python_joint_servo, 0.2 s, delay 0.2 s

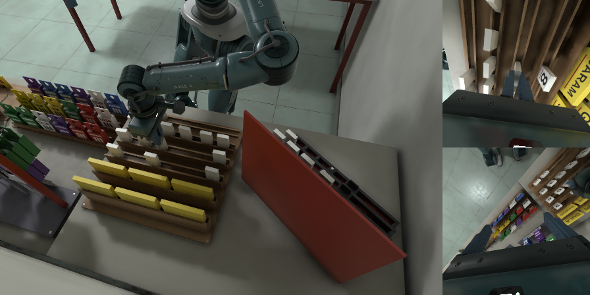R joints 114 9 -89 85 -67 97 -103, 416 26 374, 0 0 -100, 0 100 0, 110. L joints 55 63 -71 107 72 -83 -16, 414 310 76, -1 0 -100, 85 53 -1, 10. Torso joints 445. Base. Camera 548 776 695, -33 -44 -84, -76 65 -4
right.servo_j([1.992, 0.164, -1.551, 1.482, -1.163, 1.691, -1.794])
right.gripper.move(0.110)
left.servo_j([0.963, 1.095, -1.231, 1.860, 1.263, -1.454, -0.273])
left.gripper.move(0.010)
torso.move(0.445)
base.move(0.000, 0.000, 0.000)

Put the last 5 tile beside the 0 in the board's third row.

left.servo_j([0.964, 1.294, -1.181, 2.039, 1.348, -1.473, -0.295])
left.gripper.move(0.000)
